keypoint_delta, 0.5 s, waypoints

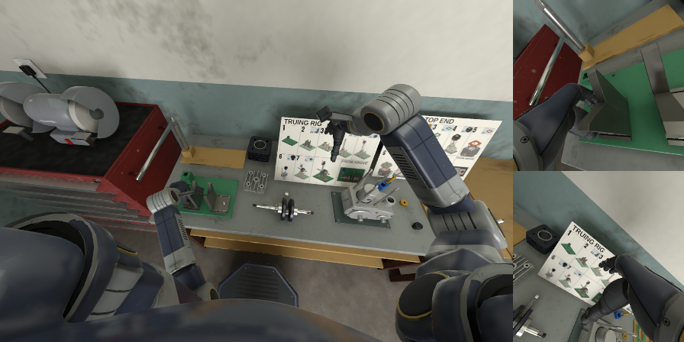R 237 401 381, 0 100 0, 11 0 99, 96, tips 15 -12 123, 21 106 124, 4 106 125, -13 107 122, -28 104 102. L -301 683 328, 0 100 0, 32 0 -95, 22, tips 15 -28 125, 24 -65 125, 6 -65 125, -10 -43 56, -22 -42 51. Base. Camera 729, 0 82 57, 100 0 0

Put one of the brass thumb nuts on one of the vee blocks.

L500504500495501514505501486t502484496i499508498m500507497r500500500l500500500 B500500500
